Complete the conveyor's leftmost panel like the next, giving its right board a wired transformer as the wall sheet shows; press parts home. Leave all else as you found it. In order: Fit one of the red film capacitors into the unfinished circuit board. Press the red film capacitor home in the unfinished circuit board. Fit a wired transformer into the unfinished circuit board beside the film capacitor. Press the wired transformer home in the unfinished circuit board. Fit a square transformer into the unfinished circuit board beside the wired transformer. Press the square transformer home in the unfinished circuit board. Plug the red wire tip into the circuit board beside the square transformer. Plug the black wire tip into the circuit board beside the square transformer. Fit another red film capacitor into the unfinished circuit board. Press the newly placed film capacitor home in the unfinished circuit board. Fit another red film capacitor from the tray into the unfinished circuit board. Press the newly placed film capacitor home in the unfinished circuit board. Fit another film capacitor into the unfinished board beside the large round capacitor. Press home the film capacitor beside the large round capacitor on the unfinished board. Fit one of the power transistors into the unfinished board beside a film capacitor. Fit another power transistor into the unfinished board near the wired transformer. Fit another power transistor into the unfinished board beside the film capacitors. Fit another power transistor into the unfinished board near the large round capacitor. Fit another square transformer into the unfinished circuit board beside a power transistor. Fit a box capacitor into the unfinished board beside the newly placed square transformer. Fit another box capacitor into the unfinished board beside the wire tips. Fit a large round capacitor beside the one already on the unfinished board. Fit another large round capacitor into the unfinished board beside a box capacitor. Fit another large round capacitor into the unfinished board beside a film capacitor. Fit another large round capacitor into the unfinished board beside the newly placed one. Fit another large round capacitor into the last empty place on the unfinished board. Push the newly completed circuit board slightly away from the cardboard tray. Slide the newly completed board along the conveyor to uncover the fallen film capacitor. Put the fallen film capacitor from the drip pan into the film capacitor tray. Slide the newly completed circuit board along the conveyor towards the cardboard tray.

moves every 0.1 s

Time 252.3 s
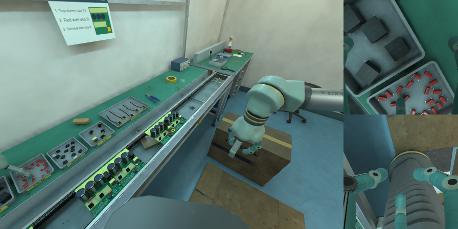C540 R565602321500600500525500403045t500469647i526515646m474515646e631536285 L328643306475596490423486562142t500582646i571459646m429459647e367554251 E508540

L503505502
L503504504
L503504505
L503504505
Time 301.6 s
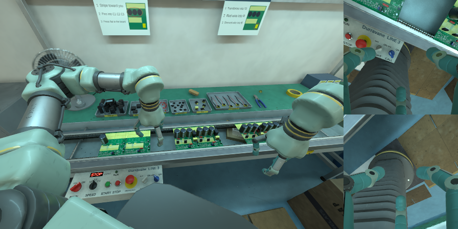C541 R582601306500600501551501414055t500464647i530517647m469518647e637537261 L484605336499600502549499587085t500551647i543475647m456475647e420550339 E522542

B503489474
B502497489
B503501493
B507501485
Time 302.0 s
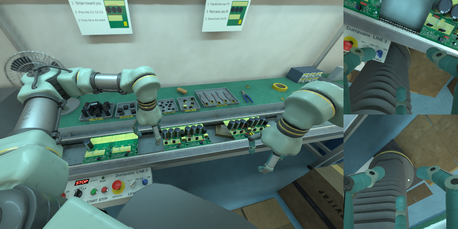C542 R579602305500600499551499414055t500464647i530517647m469518647e634536259 L481606335500600500548500588085t500551647i543475647m456475647e415550333 E522542

B514498471
B521495458
B529493446
B535491436
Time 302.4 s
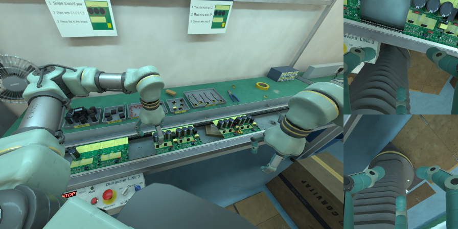C541 R584601307501600500551500414055t500464647i530517647m469518647e640537260 L486606337500600501549499587085t500551647i543475647m456475647e424550338 E522542

B539489430
B540488425
B541488422
B541488421
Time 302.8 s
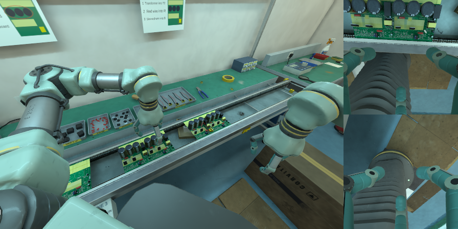C542 R579603304499600499551500414055t500464647i530517647m469518647e631536256 L481606334499600500549501587085t500551647i543475647m456475647e412550331 E522542

B541487423
B538489428
B534491435
B529493445
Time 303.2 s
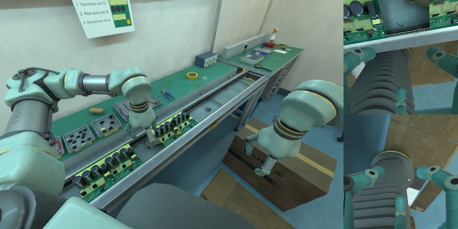C543 R572602301500600500551500414055t500464647i530517647m469518647e624534255 L473606331499600500549500587085t500551647i543475647m456475647e402550329 E522542

B523495454
B518496466
B512497478
hold
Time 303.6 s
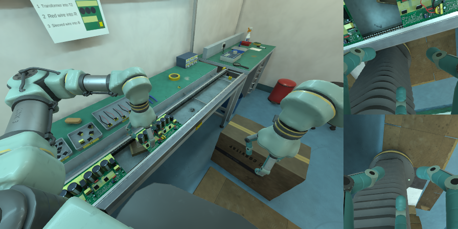C543 R572602302500600500551500414055t500464647i530517647m469518647e623534257 L474606331499600500549500587085t500551647i543475647m456475647e400551326 E522542

hold
hold
hold
hold
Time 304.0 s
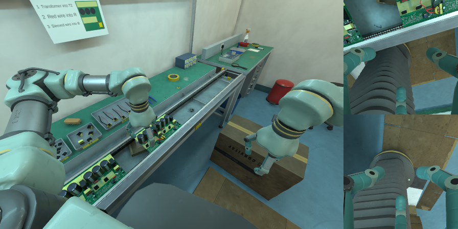C542 R573601303500600500551500414055t500464647i530517647m469518647e625534259 L474606332500600500548500587085t500551647i543475647m456475647e402551328 E522542

L502502500
hold
hold
hold
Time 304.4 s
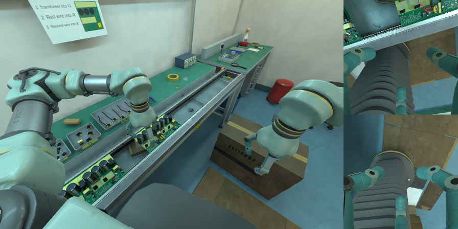C542 R572602303500600500551500414055t500464647i530517647m469518647e624534259 L474606332499600500549500587085t500551647i543475647m456475647e401551328 E522542

hold
hold
L499501499
R499501499 L499501499 B504501500
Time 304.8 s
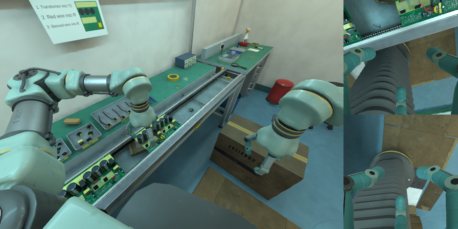C542 R572602303500600500551500414055t500464647i530517647m469518647e624534259 L474606332500600500549500587085t500551647i543475647m456475647e401551328 E522542

B513502500
B525504499
B535505498
B543506496
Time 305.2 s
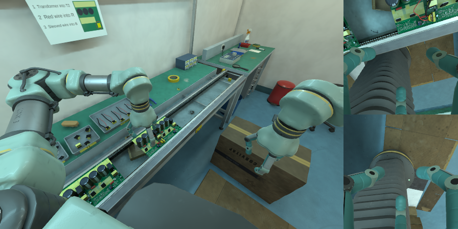C543 R574601302500600499551499414055t500464647i530517647m469518647e627534257 L475606332500600500548500588085t500551647i543475647m456475647e404550326 E522542

B546505495
B542506498
B532507501
B520506501
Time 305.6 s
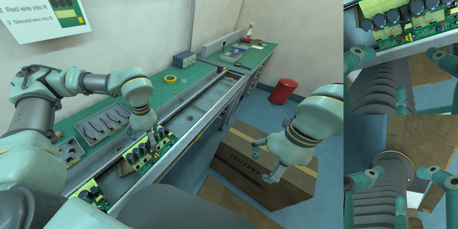C544 R576601292500600499551499414055t500464647i530517647m469518647e631532239 L477605322500600500548500587085t500551647i543475647m456475647e407547316 E522542

B507506499
hold
L501502500
hold
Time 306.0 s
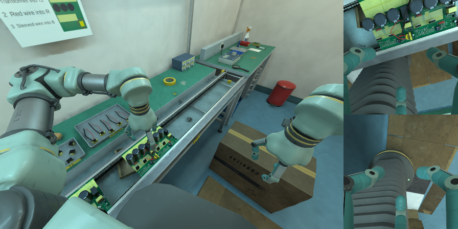C543 R575600295500600500551500414055t500464647i530517647m469518647e631533246 L476604325500600501549499587085t500551647i543475647m456475647e406548322 E522542

hold
hold
hold
hold
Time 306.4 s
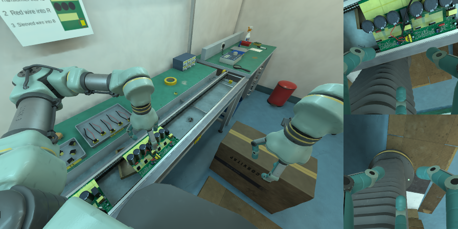C544 R577600295500600500551500414055t500464647i530517647m469518647e632533245 L478605325500600500548500587085t500551647i543475647m456475647e409548321 E522542

hold
hold
hold
hold
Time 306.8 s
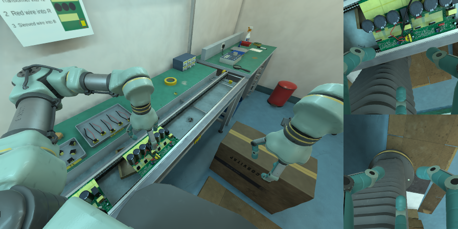C544 R576600296500600500551500414055t500464647i530517647m469518647e632533246 L477605325500600500549500587085t500551647i543475647m456475647e409548322 E522542

L481505508500496500500
L462509518500493500500
R500501497 L448513525500490500500
L447513526501490500500
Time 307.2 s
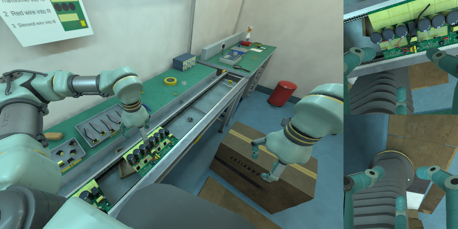C544 R576600296500600500551500414055t500464647i530517647m469518647e632533246 L466608331500600500542500591085t500551647i543475647m456475647e397550314 E522542

L449513527501489501500
L449513527501489501500
L450513526500489501500
L449513526500490500500
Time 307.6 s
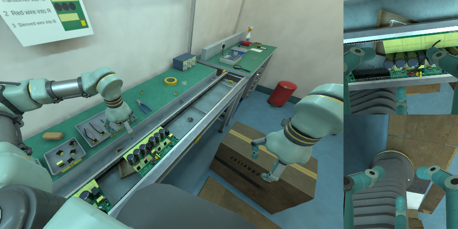C544 R576600295500600500551500414055t500464647i530517647m469518647e632533245 L447613342499600501529500596085t500551647i543475647m456475647e385553303 E522542

L449512526500490500500
L448512526501490500500
L449512526501490501500
L449513526501489501500
